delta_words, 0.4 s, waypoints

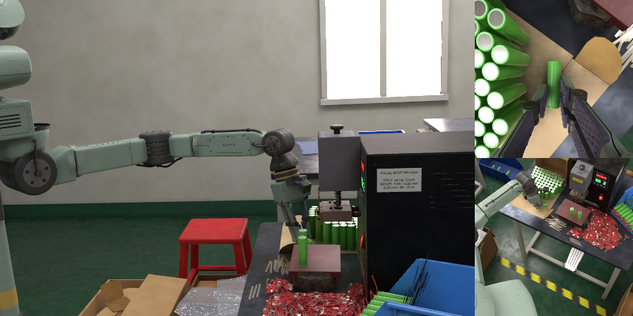R 140 497 1354, 20 97 -16, -87 10 -47, 17. Camera 529, -1 21 98, 100 6 0

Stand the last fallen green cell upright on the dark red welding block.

R left 1 down 2 tipaway 0 open 10
